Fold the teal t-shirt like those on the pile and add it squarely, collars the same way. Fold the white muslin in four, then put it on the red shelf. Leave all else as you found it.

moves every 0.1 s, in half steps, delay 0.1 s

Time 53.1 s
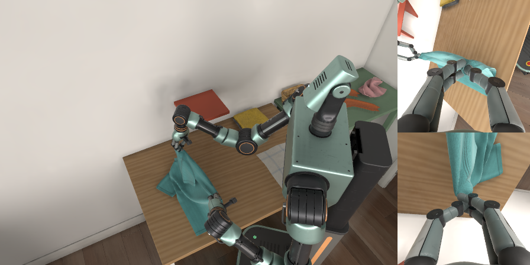C548 R469777479488599503422492438000t500504640i512496642m488498643e547746461 L512768400505566575551563441000t500509646i512496648m488494648e572764324

R538536515507494520500 L538536515504500498500
R538538517509492524500 L538536515504502496500
R538538517511492528500 L538536517506502496500
R536538519513492530500 L536536517506500496500
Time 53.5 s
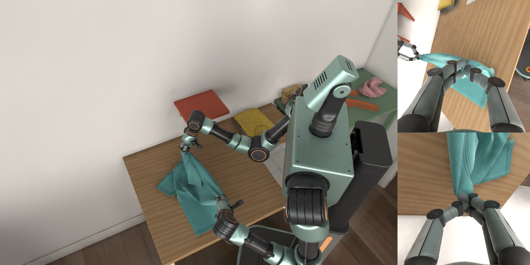C548 R476785482472596507427484434000t500504640i512496642m488498643e562756459 L519776403507564577552564443000t500509646i512496648m488494648e585764332

R536536519513492530500 L536538517506500498500
R536534519511492528500 L536536517504500498500
R537538521511492526500 L536536517504500496500
R535538521509492520500 L534534517506502496500
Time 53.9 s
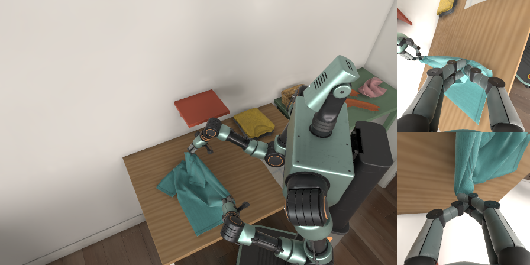C548 R483793487452587513435475428000t500504640i512496642m488498643e582765457 L527784407508560580554565446000t500509646i512496648m488494648e597762339

R536536519506492514500 L532534515506502498500
R534534519502494510500 L530532515506500498500
R534536519500494506500 L530530515508500496500
R536536517500494502500 L532530513508502496500
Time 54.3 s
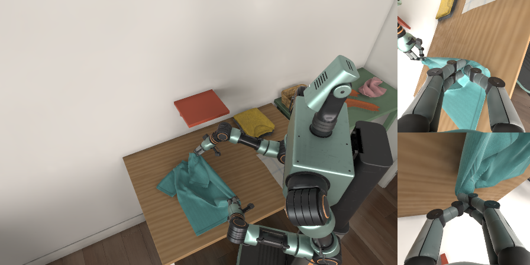C548 R490800491443581513442471424000t500504640i512496642m488498643e597767462 L533792411510556582555566449000t500509646i512496648m488494648e604760345

R536536517500494500500 L530530513508502496500
R536538517498494500500 L530530511508502496500
R534536515496492498500 L530528511506502498500
R532534515494492498500 L526524509506502498500
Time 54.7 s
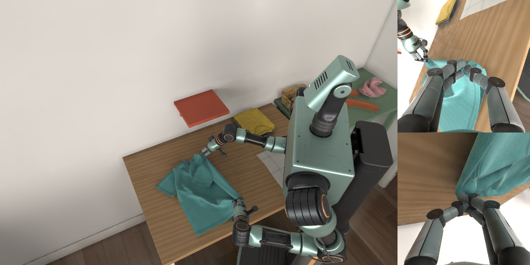C548 R497809495442581510445471421000t500504640i512496642m488498643e607767469 L540798414512551585556568452000t500509646i512496648m488494648e609757347

R528530513494494498500 L522520509508502496500
R524524511494494496500 L516516504
R516516506494496496500 L512510502504500498500
hold
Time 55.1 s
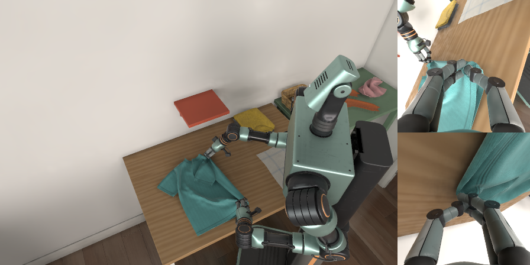C548 R503815497444583503449468420000t500504640i512496642m488498643e612765476 L544802416514547587557569454000t500509646i512496648m488494648e611756348

R504502500
hold
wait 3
R500498498 L500500498
L498500498
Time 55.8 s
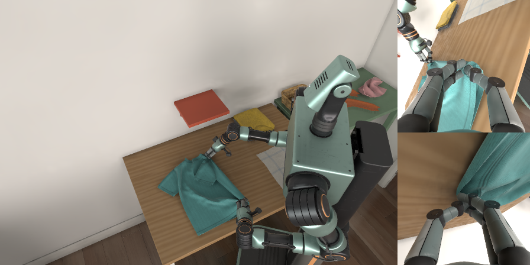C548 R503816498445583502448468421000t500504640i512496642m488498643e613765478 L544803416514546588557569455000t500509646i512496648m488494648e611756348

hold
R500498498
hold
hold
L496498496496502496500
